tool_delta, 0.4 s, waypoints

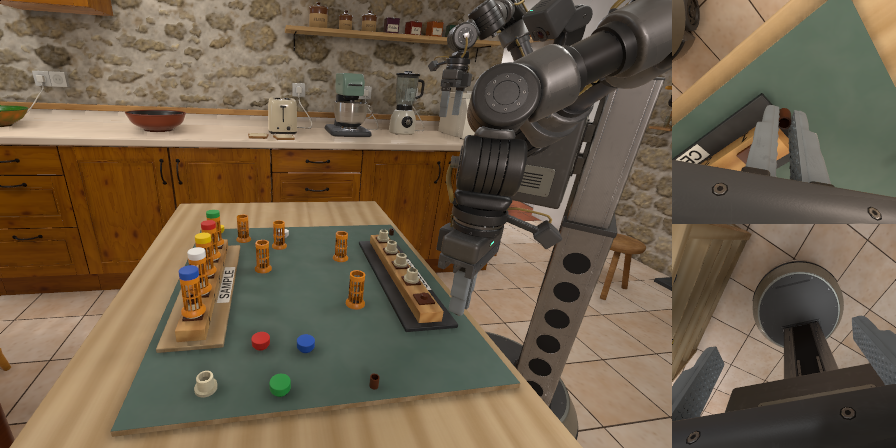R 362 78 1147, 0 100 0, 58 0 82, 110. L 201 301 439, 0 100 -1, -65 0 -76, 11. Base. Camera 1222, 2 38 92, 100 -5 0

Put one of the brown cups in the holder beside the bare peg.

R500500500 L420460480500500500497 B500500500
